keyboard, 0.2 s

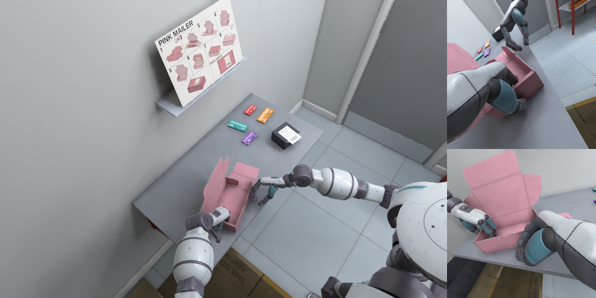R 104 1302 623, -49 67 -56, -76 -2 65, 13, tips 22 41 153, 29 74 154, 6 75 154. L -78 1336 513, -1 100 -2, -57 -2 -82, 3, tips 23 -48 151, 30 -73 153, 6 -70 152. Base. Camera 2212, -4 81 59, 100 5 0

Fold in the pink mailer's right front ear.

R> d14 r3 w16 q4 z8 thumb 0 -3 0 index 0 2 0 middle 0 3 0 L> f6 x3
